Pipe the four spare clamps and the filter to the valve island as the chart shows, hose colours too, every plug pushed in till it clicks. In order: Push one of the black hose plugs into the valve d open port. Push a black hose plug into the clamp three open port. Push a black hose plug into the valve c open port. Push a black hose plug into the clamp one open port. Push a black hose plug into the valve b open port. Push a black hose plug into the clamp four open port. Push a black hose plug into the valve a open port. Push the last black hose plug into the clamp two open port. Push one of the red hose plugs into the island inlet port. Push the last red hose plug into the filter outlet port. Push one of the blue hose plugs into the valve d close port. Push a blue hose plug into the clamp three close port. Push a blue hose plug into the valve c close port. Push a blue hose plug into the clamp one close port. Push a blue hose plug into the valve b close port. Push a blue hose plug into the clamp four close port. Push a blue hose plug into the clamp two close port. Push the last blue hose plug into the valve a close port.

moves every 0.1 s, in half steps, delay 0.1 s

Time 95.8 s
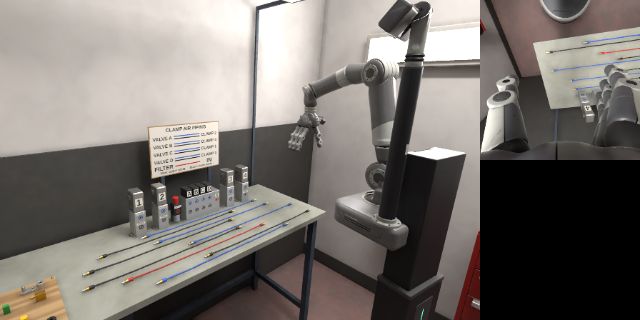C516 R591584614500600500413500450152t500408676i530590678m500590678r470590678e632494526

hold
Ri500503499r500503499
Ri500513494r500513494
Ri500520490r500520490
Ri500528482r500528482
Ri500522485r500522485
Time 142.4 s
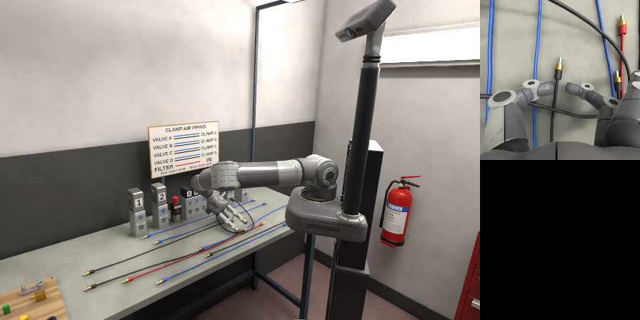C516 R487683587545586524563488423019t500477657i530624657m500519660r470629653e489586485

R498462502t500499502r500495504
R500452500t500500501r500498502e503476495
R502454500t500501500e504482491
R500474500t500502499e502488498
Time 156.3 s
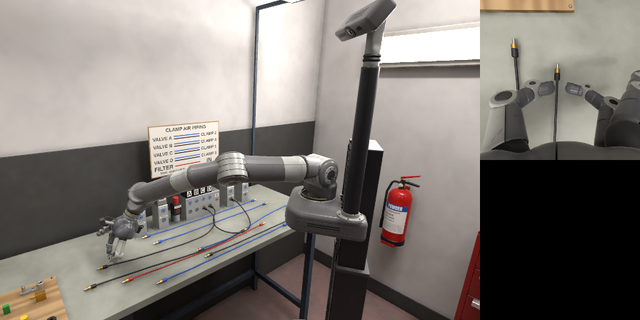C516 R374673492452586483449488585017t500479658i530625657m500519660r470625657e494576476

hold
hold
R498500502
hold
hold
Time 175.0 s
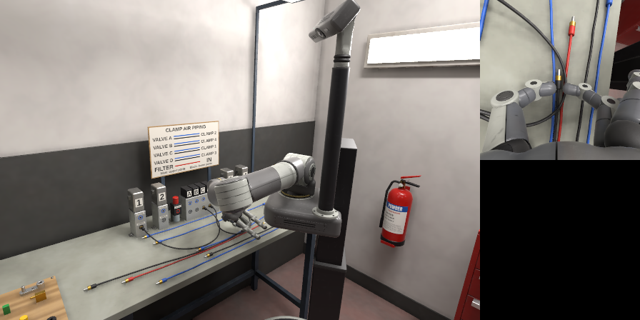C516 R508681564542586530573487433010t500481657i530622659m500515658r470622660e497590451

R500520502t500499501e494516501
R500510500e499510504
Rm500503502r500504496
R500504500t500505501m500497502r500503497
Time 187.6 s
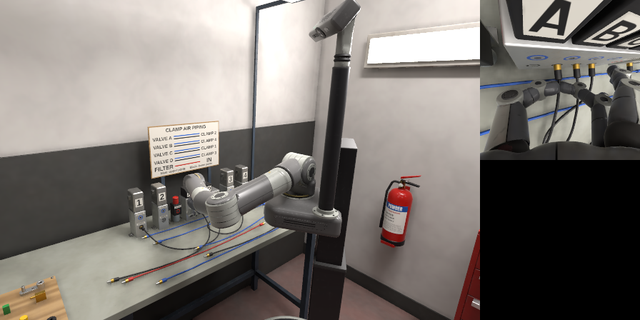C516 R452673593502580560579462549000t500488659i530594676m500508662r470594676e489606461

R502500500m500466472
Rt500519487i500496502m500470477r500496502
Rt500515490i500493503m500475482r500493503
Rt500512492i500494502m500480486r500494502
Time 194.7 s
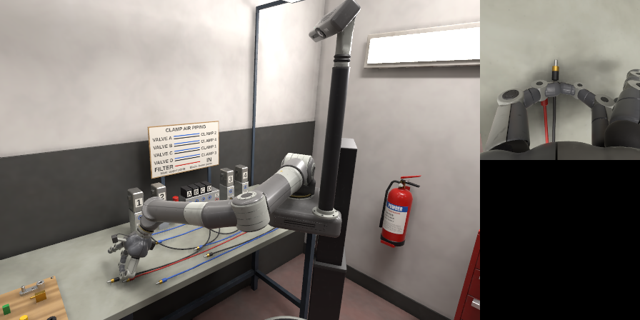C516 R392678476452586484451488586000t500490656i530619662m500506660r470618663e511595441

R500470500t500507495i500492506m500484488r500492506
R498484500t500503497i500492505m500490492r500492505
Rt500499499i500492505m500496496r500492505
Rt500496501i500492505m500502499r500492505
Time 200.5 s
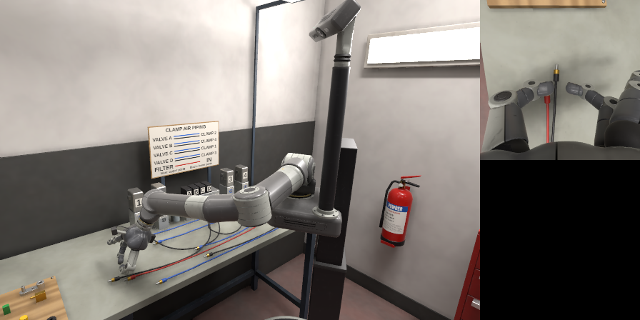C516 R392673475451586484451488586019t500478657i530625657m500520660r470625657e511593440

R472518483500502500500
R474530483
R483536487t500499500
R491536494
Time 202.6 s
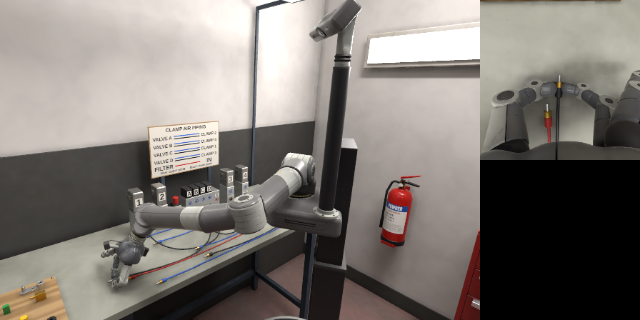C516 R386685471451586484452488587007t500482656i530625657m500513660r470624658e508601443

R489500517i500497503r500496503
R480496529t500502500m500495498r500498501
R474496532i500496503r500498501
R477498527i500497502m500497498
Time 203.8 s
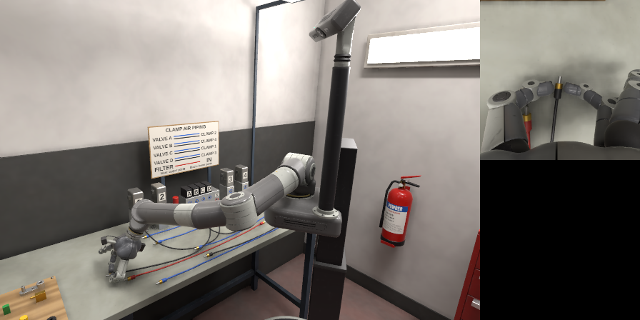C516 R381684478451586485452488587021t500476657i530623658m500520660r470621660e502601448

Rt500499501i500501499
R502500502i500504496r500504496
R514500509t500499501r500503497
R528502515i500504496r500503497
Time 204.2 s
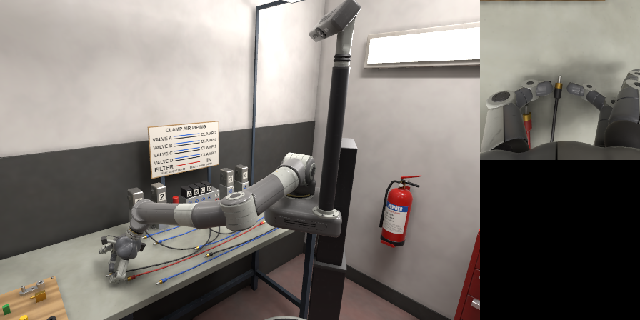C516 R382684479451586485452488587024t500475658i530622659m500522660r470620661e502601447

R532504518i500504496r500503497
R528504517t500499501r500503497
R517504511r500503497
Rr500503497
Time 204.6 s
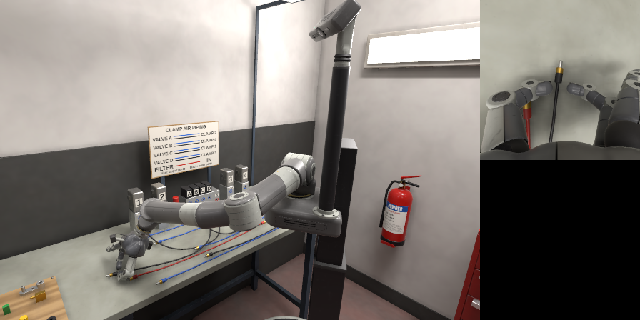C516 R388684482451586485452488587024t500475657i530622660m500522660r470618663e505600445

Rr500506494
hold
R502506502
R504508499
R508510498t500499502
hold
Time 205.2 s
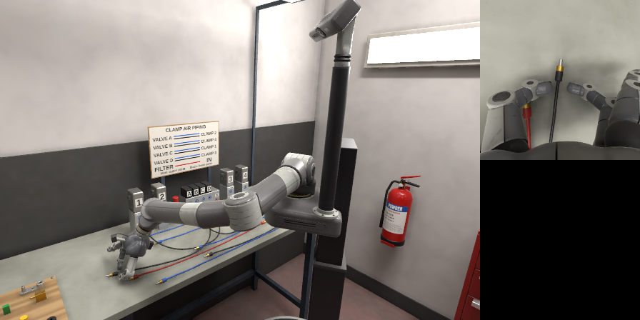C516 R388684482451586484452488587023t500476657i530622660m500522660r470619662e505600445

Rt500502502i500503497m500496500
Rt500503501m500495500
Rt500503501
Rt500503501m500495500
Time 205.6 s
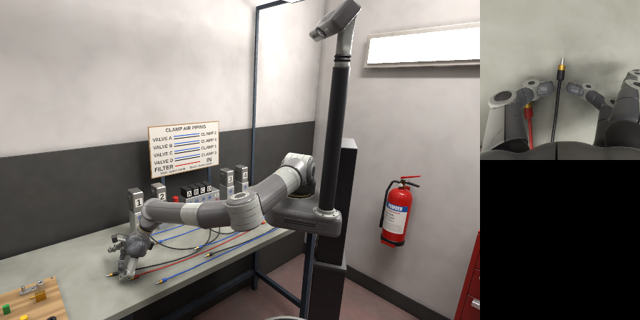C516 R389684481451586484452488587017t500479657i530621660m500519660r470619662e505600445

Rm500495500
Rt500502501m500495500
Rt500503501m500495500
Rt500503501m500495500
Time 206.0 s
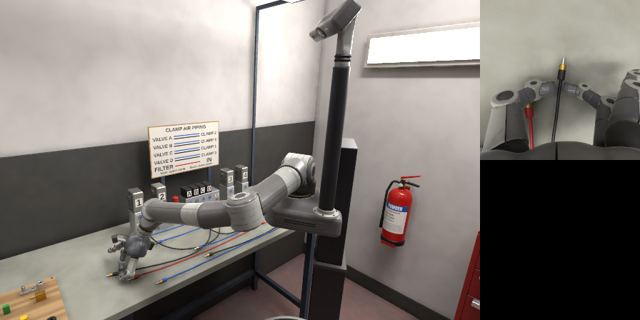C516 R389684481451586484452488587009t500481657i530621660m500514660r470619662e506600445

Rt500503501m500495500
Rt500503501m500495500
Rt500503501m500495500
Rt500503501m500495500
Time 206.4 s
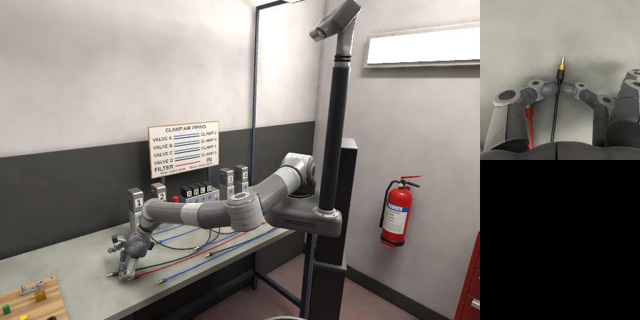C516 R389685481451586484452488587000t500485657i530621660m500509660r470619662e506600445

Rt500504501m500494500
R498508502t500503498i500503497m500493496r500505495
Rt500512493i500500499m500480486r500502498
Rt500520487i500497503m500469475r500499501
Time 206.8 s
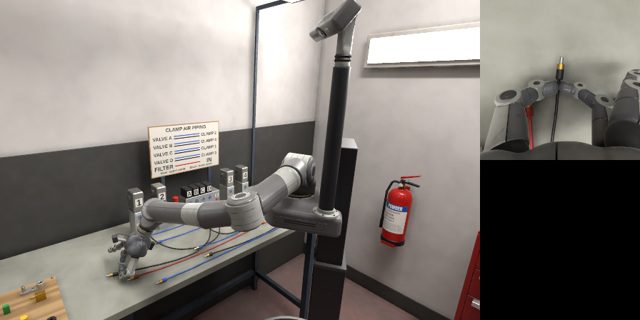C516 R389684482451586484452488587000t500485658i530621661m500508661r470619662e506600445

R498506502t500522485i500494505m500467472r500495504
R498498502i500494505r500494505
R498486502i500493505r500493505
R500468500t500522485i500494504m500467472r500493505e502490498
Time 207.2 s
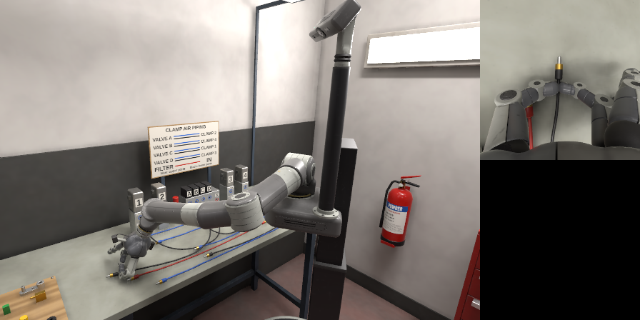C516 R389684482451586485452488587000t500486658i530614666m500507661r470615666e506599445

R500456500t500521486i500495503m500468474r500496503
R500454500t500518488i500493504m500472479r500497502
R500460500t500515491i500492505m500476484r500497502
R498476500t500511493i500492505m500481488
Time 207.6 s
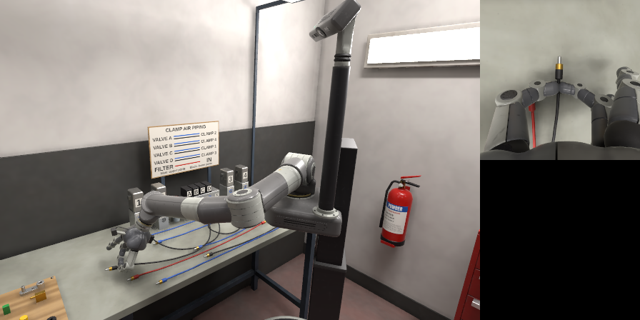C516 R389675482451586485452488587000t500487658i530606671m500507661r470607671e507594444

Ri500493503r500499500
Ri500498501r500502499
hold
R502500500i500498501r500505497
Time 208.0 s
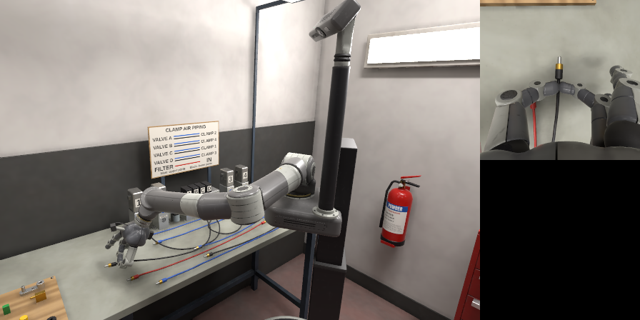C516 R389673482451586485452488587000t500486659i530599675m500507662r470603674e506594444

Ri500498500
Ri500499500
Ri500499500
R508488509500502500500i500497501
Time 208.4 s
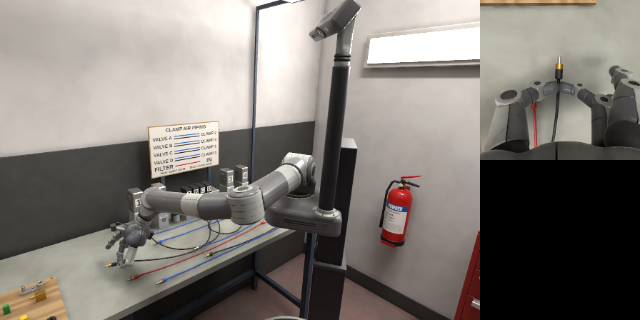C516 R389673482451586485452488587000t500486659i530598675m500507662r470607671e507594444

R519468523500506500500
R535452542502510500500
R552444561502514500500t500513492m500479486
R562452573502518500500
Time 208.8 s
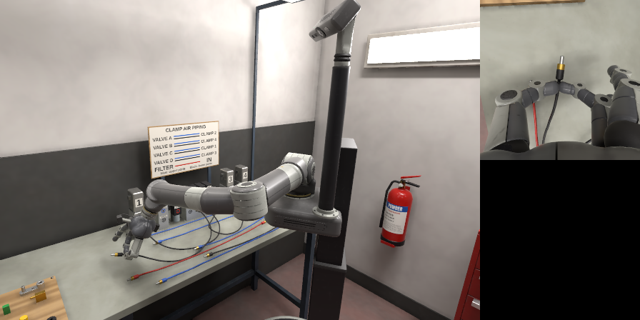C516 R396663490450586489458487590000t500486659i530595676m500507662r470607671e510587441

R570470579502520500500t500515490m500476483
R571486583502522500500t500517489m500473480e518494490
R571496585504522499500t500519487m500471477e511502496
R572500587503522497500t500521485m500468473e509502494
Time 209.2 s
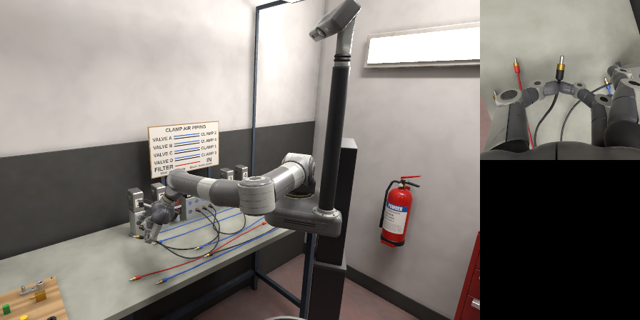C516 R412659509449586499473485595000t500487659i530595676m500507662r470607671e515584439

R571500585503522497500t500523483m500466470
R569500585503520497500
R570502587502520498500
R570502587502522498500
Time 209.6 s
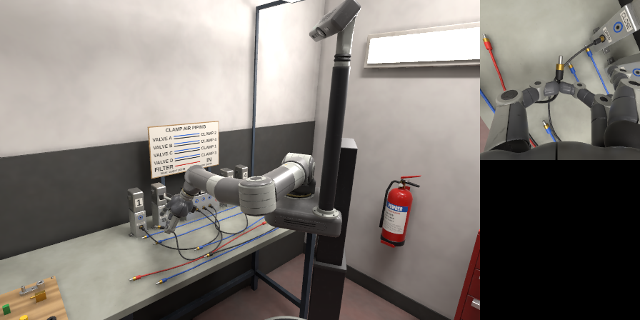C516 R428659528450586508489484598000t500487659i530595676m500507662r470607671e513584439

R568500588503522497500t500520486i500498501m500469475r500499500
R566500588503522497500t500519487m500470477e471512518
R564500591503522495500t500518487m500471477
R564500591503522495500t500515490i500496502m500475482r500494503
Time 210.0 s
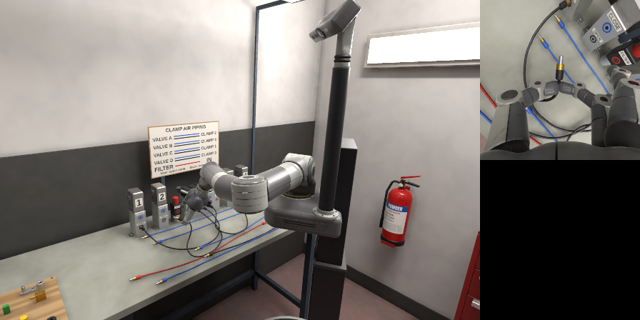C516 R443659548454587518505483598000t500487659i530593677m500507662r470606671e507585443

R562500591503522495500t500514491i500497501m500477484r500493504
R562500591503522493500t500512493i500499500m500480487r500493504
R562500591501522494500i500502499
R562500591501522494500t500512492e439508558
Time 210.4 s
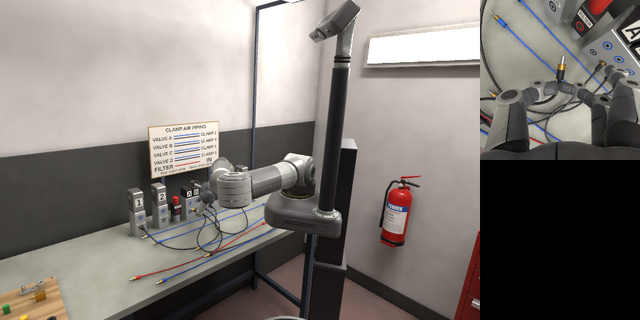C516 R458659569461588526521481596000t500486659i530591677m500507663r470599675e494584454

R563500593503522493500i500503499e440516566
R564500591503522493500e443512567
R566500588501522496500e444512573
R568498588501522496500e446510583
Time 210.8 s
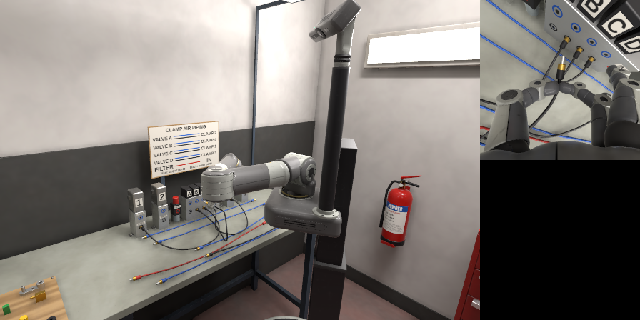C516 R472659589469590532536480591000t500486659i530594677m500507662r470598675e481587470

R571500585501522496500r500500499
R573500583503522497500t500513491m500478485
R576500580504522499500t500515490m500475482
R579500575504520499500t500517488m500472479r500497501
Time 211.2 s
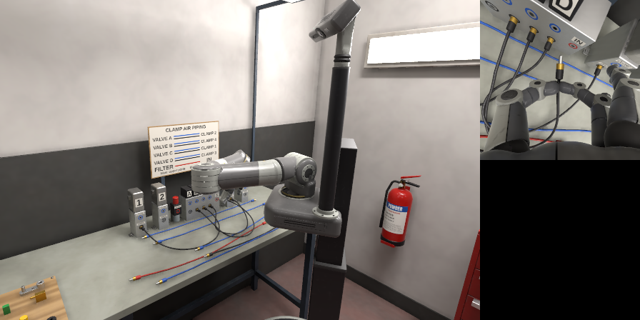C516 R489659608477590538551478583000t500486659i530594677m500507662r470598675e470588490

R583500572504520501500t500515490i500499501m500477483r500494502
R584500570504522501500t500512492m500480486r500495502e478548590
R586502570506522501500i500499500r500498501e489580592
R584506570507520503500i500500499e495568599
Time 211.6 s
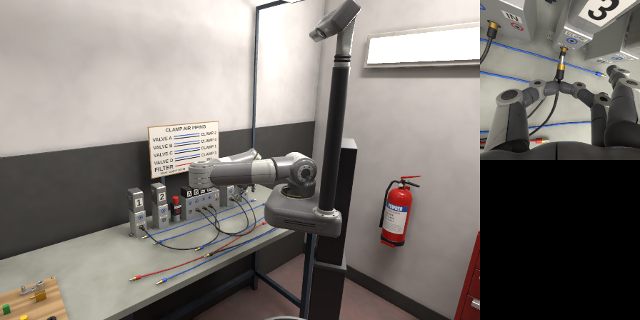C516 R508660625483588544563476573000t500486659i530593677m500507662r470593677e465597512

R584512570507520503500i500501499r500501500e501552600
R573526566507518503500t500514491m500479485e508558586
R549544559507514503500e514556567
R522552546504508501500t500516490i500501500m500475482e513544540
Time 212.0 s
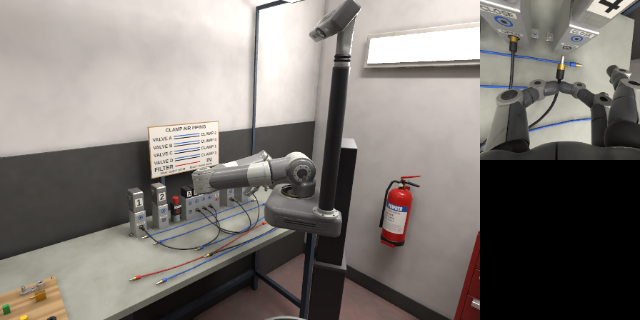C516 R524666639487586549573475564000t500486659i530594676m500507662r470594676e467609532

R502548530504504501500t500518488m500473479e510542510
R493534514t500520486m500470475e511540494
Rt500521484m500467472e506522491
R498502498t500521485i500499500m500468473
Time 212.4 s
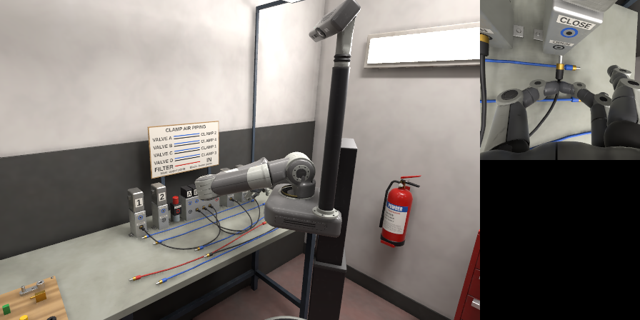C516 R524673644487585551574474562000t500487659i530595676m500507662r470594676e469616534

Rt500518487i500495502m500472478r500496502
Rt500515490i500494502m500476483r500493502
Rt500512492i500496502m500480486r500496502
Ri500501500r500501500
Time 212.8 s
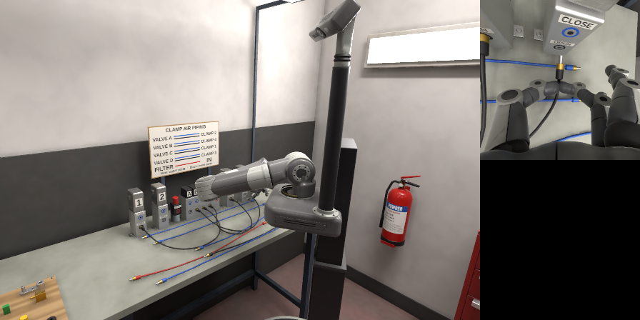C516 R524673644487585551574474562000t500487660i530590678m500507663r470589678e469616533

Ri500503499r500504499
Rr500503498
Ri500502499r500502499
Ri500502499r500502499
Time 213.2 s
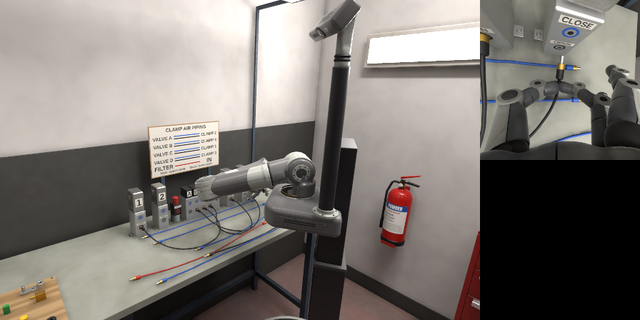C516 R524673644487585551574474562000t500487660i530593677m500507663r470593677e469616533

R498500502500498498500
R497500503496496493500
R497500503494498489500
R495498505493498487500
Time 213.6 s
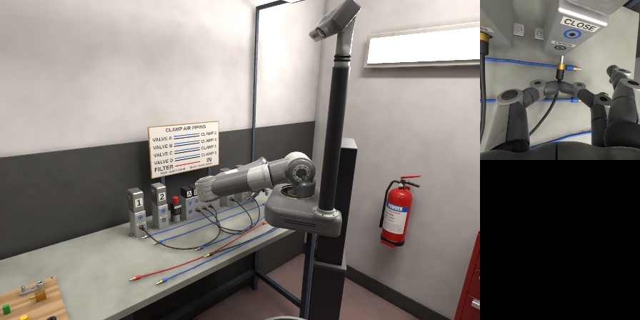C516 R524673644491587549572472564000t500487660i530594677m500507663r470594677e469617533

R495498505493496487500
R495498505493496487500
R497500503495498487500
R495500503496498489500
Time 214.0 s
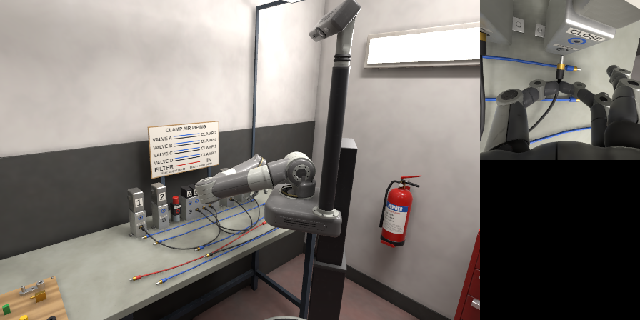C516 R523673645498590544567468567000t500487660i530594677m500507663r470594677e470619532

R497500503496498491500
R500498502499500496500
hold
hold
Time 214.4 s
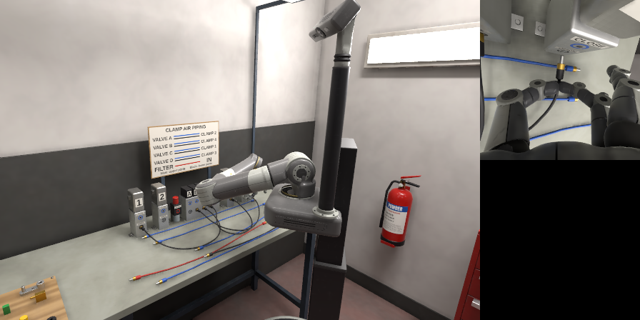C516 R523673645502590543566467567000t500487660i530594677m500507663r470594677e470620532

hold
hold
hold
R500502498
hold
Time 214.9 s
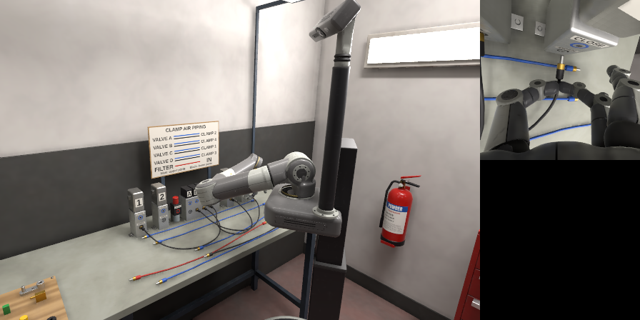C516 R523673645502590543566467567000t500487660i530594677m500507663r470594677e470620532

hold
R498500502
R495498507
R490498512498500498500
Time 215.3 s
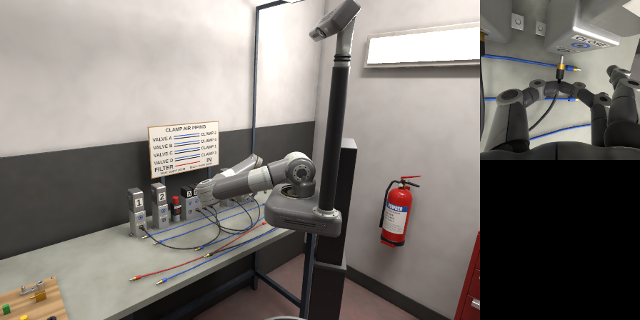C516 R522673645502590543566467568000t500487660i530594677m500507663r470594677e470620532

R488498513
R490500512
R488500513
R487500515t500515490m500477483
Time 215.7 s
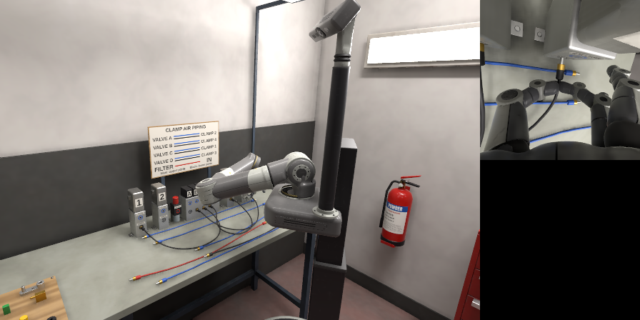C516 R520673648503591542566467568000t500487660i530594677m500507663r470594677e470620534

R486500519t500517488m500474480
R486500519t500519487m500471477
R483498518t500521485m500468474
R481498516t500522484m500466471
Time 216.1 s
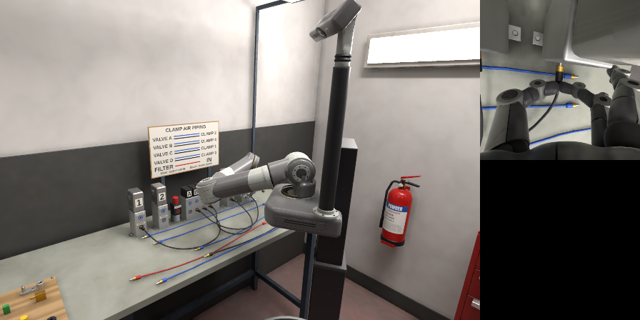C516 R520673650503591541566467568000t500487659i530594677m500507662r470594677e470619535

R479498515t500523483m500465469
hold
R488500509
R497500503
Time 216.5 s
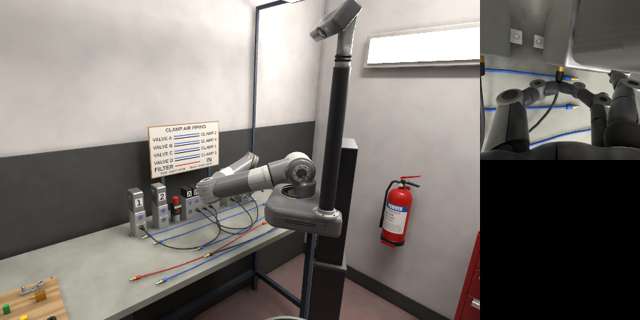C516 R518673650503591541566467568000t500487659i530594677m500506662r470594677e470619535

R500500498
R503500495
R503500495
hold
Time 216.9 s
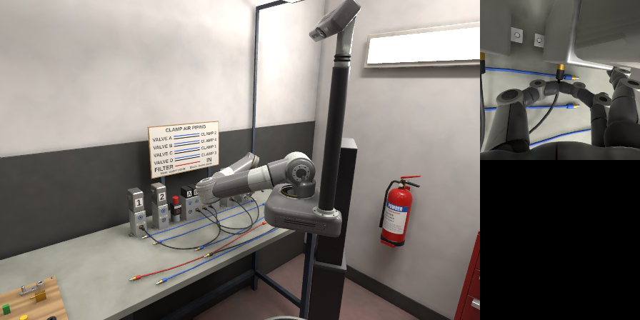C516 R519673649502591542566467568000t500487659i530594677m500506662r470594677e470619534

Rt500521485i500499500m500468474r500499500
Rt500518488i500496501m500472479r500496501
Rt500516489i500498501m500474481r500498501
Rt500511492i500507497m500482486r500507497
Rt500500496i500517491m500499494r500521489
Rt500493498i500522488m500511497r500529483
Rt500492498i500519489m500512497
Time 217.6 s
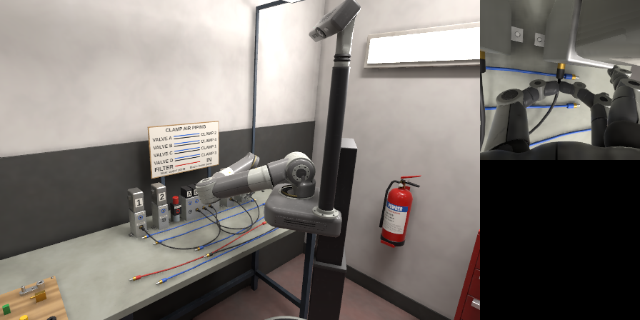C516 R519673649502591542566467568000t500486658i530601673m500508662r470604672e470619534

Rt500492500i500515490m500512500r500515488
Rt500496501i500512490m500506501
Rr500505496
hold
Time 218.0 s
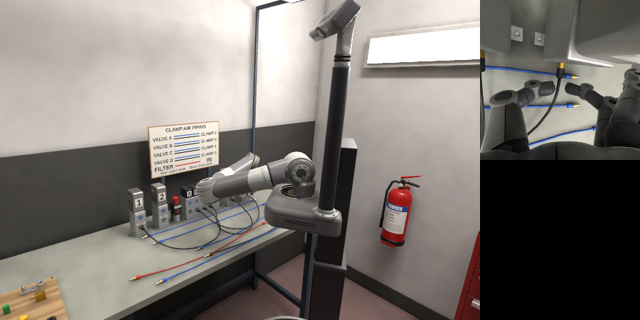C516 R519673649502591542566467568017t500479658i530621660m500519660r470620661e470619534

Rm500499500
Rr500504496
hold
R500498500r500503497
R500484492r500504496
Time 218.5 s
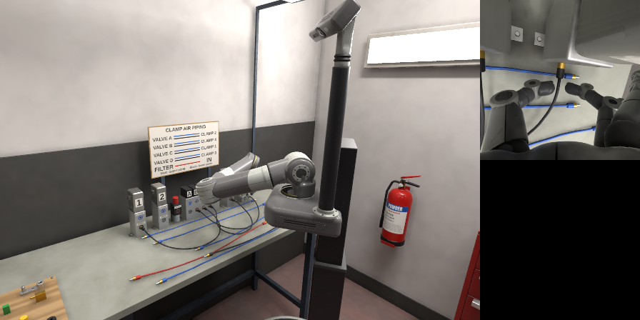C516 R519673649502591542566467568017t500479658i530624657m500519660r470622660e470619534

R502470481500500502500
R510464459499498506500e490474484
R520464441496498509500e488468480
R524472438494498511500
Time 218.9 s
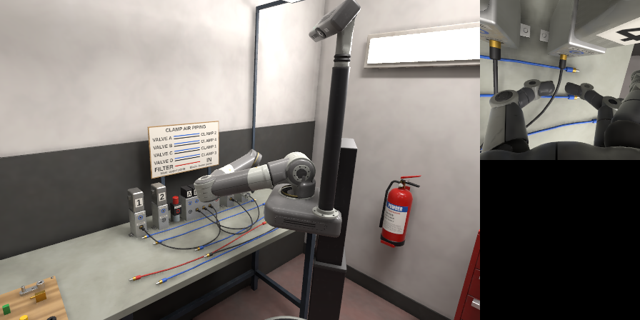C516 R521665640498591541566470569017t500479658i530624657m500519660r470622660e468614530

R521484444494498511500
R514494468
R504500491
hold
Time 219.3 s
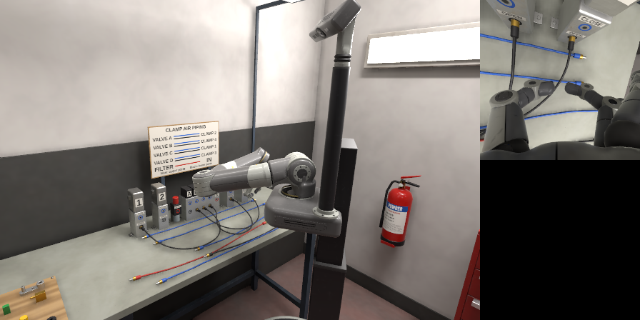C516 R524663633493592540567475570017t500479658i530624657m500519660r470622660e467609529

R500500500
hold
hold
R500496502
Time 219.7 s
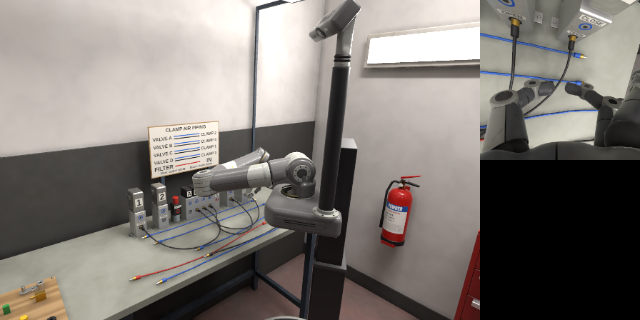C516 R524663633493592539567475570017t500479658i530624657m500519660r470622660e467609529

R500486502e500486502
R500472500e500470500
R500458498e500460500
R500452498e500456502
